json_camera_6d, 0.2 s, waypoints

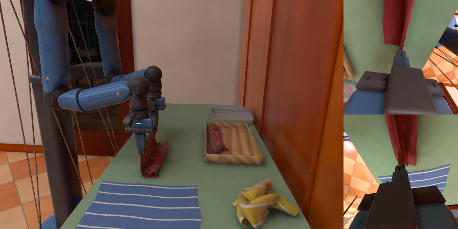R -107 126 887, 1 96 28, 99 3 -13, 3. L -77 44 1120, 1 96 29, -99 -3 13, 2. Base. Camera 468, -1 -96 -29
{"right": {"position": [-0.107, 0.126, 0.887], "rotation": [0.130, -0.281, 0.951, 0.991, 0.028, -0.127], "gripper": 0.003}, "left": {"position": [-0.077, 0.044, 1.120], "rotation": [-0.134, 0.289, -0.948, -0.991, -0.031, 0.131], "gripper": 0.002}, "base": [0.000, 0.000, 0.000]}

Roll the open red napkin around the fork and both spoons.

{"right": {"position": [-0.055, 0.135, 0.877], "rotation": [0.129, -0.285, 0.950, 0.991, 0.014, -0.131], "gripper": 0.000}, "left": {"position": [-0.019, 0.055, 1.111], "rotation": [-0.135, 0.291, -0.947, -0.991, -0.030, 0.132], "gripper": 0.000}, "base": [0.000, 0.000, 0.000]}
